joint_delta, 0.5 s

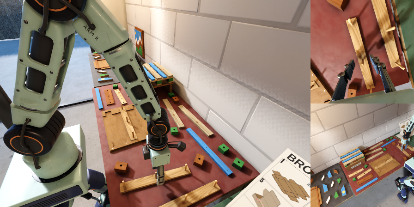R joints 18 24 0 135 0 22 -10, 350 -103 49, 0 0 -100, -14 -99 0, 58. Torso joints 352. Base. Camera 219 -402 630, 31 75 -59, 92 -39 -1

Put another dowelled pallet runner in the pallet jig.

R501546501490501460499500 B500500500
